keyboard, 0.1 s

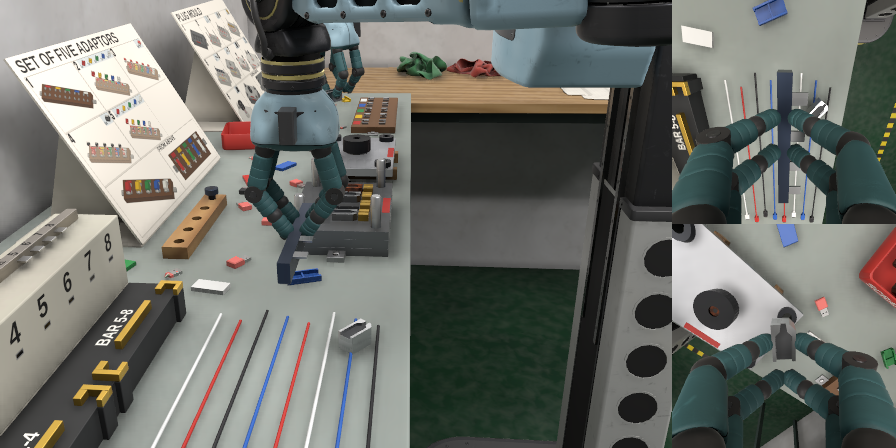R 2 257 1292, 4 100 3, -58 0 82, 14, tips 18 -15 130, 19 15 131, -19 6 127, -19 -6 127. L -42 257 627, 0 100 0, 99 0 -11, 5, tips 19 11 130, 19 -10 130, -19 -10 130, -19 11 130. Base. Camera 392, -1 39 92, 100 2 0

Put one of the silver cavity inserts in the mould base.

R> a1 s11 q4 x14 L> x5
